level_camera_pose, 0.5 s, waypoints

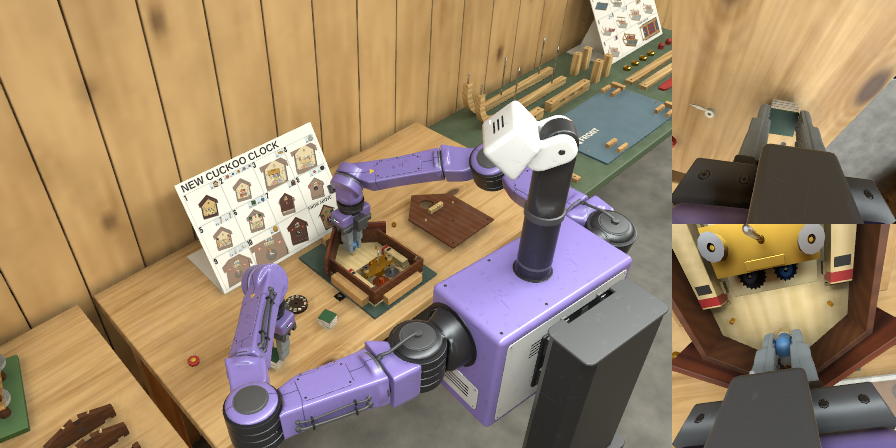R -12 1132 1265, 0 100 0, -75 0 -66, 18. L -189 1137 929, 0 100 0, 86 0 -51, 32. Base. Camera 2031, -3 64 77, 100 5 0
R497783566500600500425500434018 L453784482500600500586500449032 B500500500

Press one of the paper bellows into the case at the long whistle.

R497780566500600500425500434033 L460769495500600500583500444029
